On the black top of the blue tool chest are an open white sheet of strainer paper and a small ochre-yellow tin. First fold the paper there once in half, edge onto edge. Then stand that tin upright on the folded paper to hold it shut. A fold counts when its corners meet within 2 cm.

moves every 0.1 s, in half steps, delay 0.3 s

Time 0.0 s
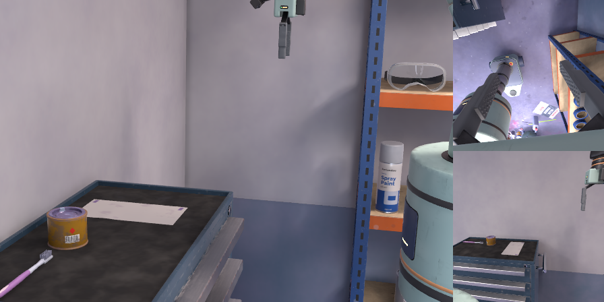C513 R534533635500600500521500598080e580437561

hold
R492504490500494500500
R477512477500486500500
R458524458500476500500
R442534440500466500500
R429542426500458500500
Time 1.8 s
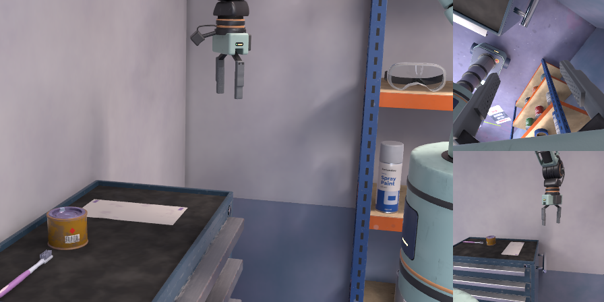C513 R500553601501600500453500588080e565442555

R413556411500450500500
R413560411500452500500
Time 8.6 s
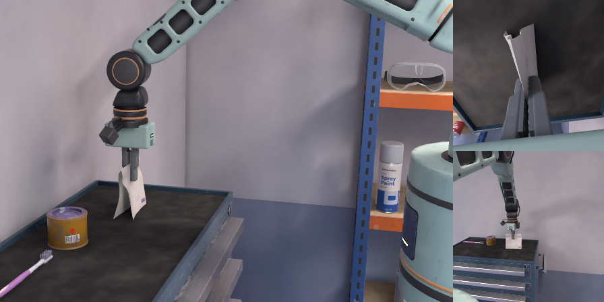C513 R454593551500600500402500521002e530477545

hold
hold
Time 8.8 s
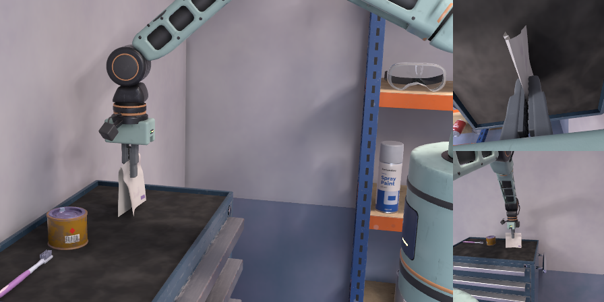C513 R454592551500600500402500521002e530476545

hold
R497500501502500511500
R494500501504500519500
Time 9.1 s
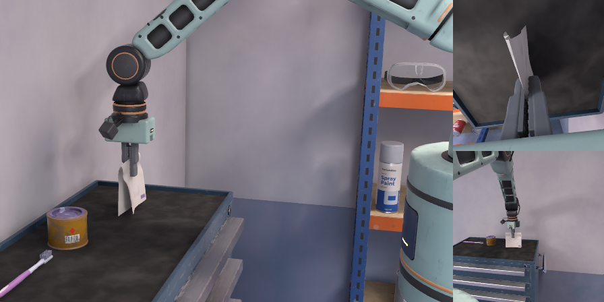C513 R454591551500600500402500521002e530476545

R492502502508500532500
R489502502508500539500
R486502503510500543500
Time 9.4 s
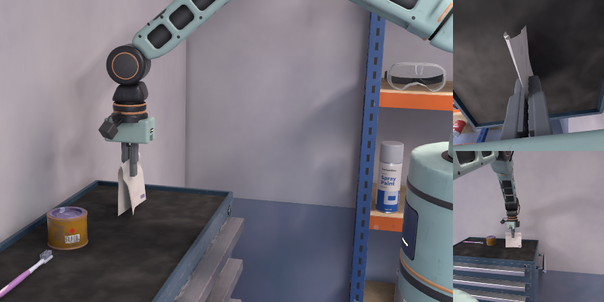C513 R453592551500600500402500521002e530476545

R488502504509500544500
R492504502510500547500
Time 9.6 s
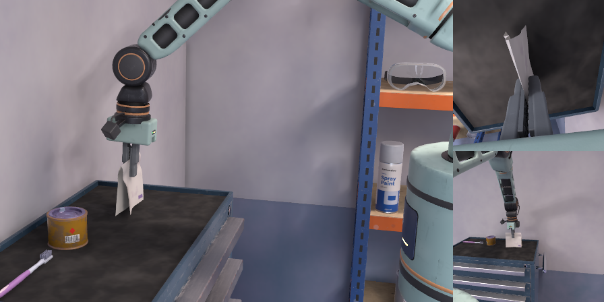C513 R453592551492600502403492521002e532473545

R494510501510500547500
R497514498510500547500
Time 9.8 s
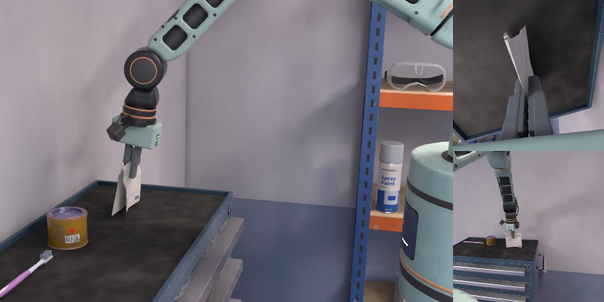C513 R452592552481598504404481520002e533470544

R498516499511500545500
R500516500511500545500
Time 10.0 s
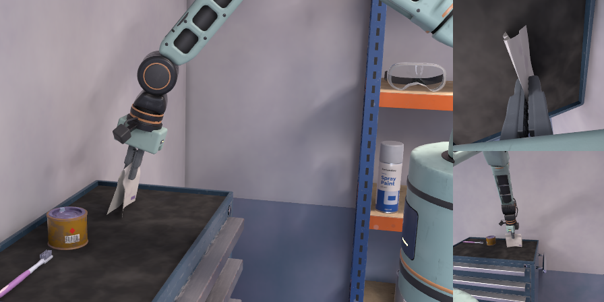C513 R451592552472596506406472520002e534467542

R503518499510500547500e476524427
R504528501511500545500
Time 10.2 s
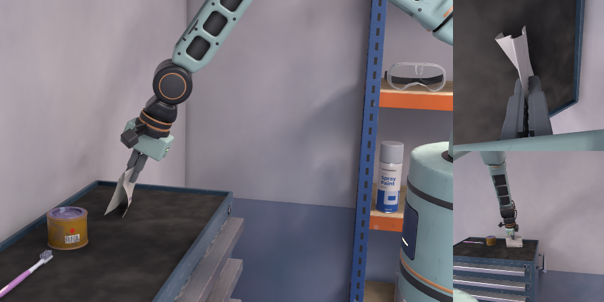C513 R450594552457590509412456519002e534466537

R506538502509500544500
R506540502509500537500
